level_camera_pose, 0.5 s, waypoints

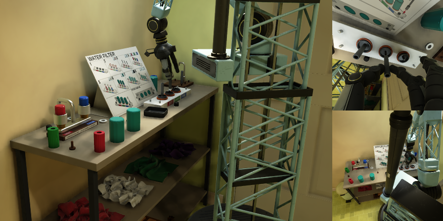R 29 411 1913, 25 97 4, 15 -8 99, 8, tips 0 -18 175, 30 94 177, 0 13 177, -30 94 176. Camera 1400, 1 30 95, 100 -3 0
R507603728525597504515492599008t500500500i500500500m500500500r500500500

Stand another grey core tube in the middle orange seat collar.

R507603728525597504515492599000t500511496i500499500m500481492r500498501
